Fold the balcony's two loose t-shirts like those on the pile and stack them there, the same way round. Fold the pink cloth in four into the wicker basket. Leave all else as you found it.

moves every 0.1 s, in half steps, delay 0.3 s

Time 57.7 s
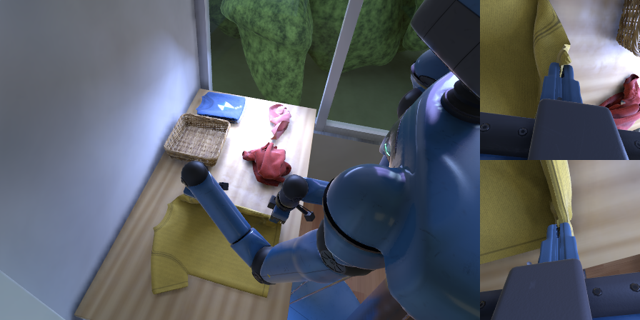C548 R535746399485598514534492594002e618714403 L467729416494589545533459585004e525708338

R497506486507500493500 L487522457509488489500
R497510486507502493500 L487526459507488488500
R496510488507502493500 L489530460507486488500
R497512489506500490500 L490536463508486486500
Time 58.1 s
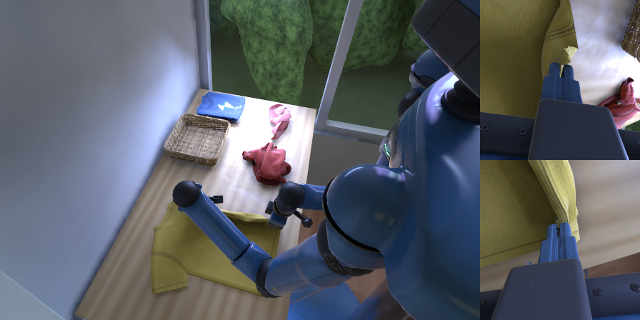C548 R534747396489598518534487593002e615714403 L464732407496586551523452584003e527709332

R497514489506500490500 L490540466508488486500
R498514492507500488500 L490542470507488485500
R497514493507500488500 L492544479507486485500
R498514496505500491500 L495548485508486484500
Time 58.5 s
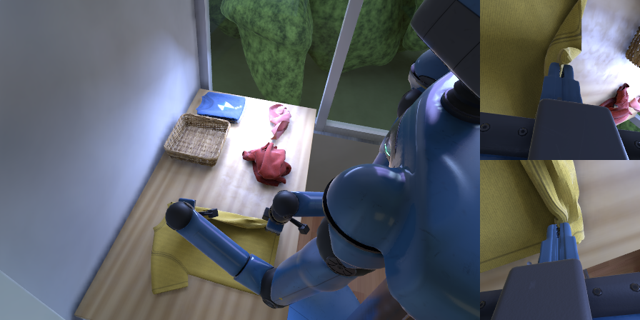C548 R533750393495597523534480592002e610714401 L462739398499583556510445583003e529711327

R500512500504500493500 L496548488506488483500
R500510500504500493500 L498540492504490486500
R500510500505500496500 L500528496504492490500
R500508500 L501516498
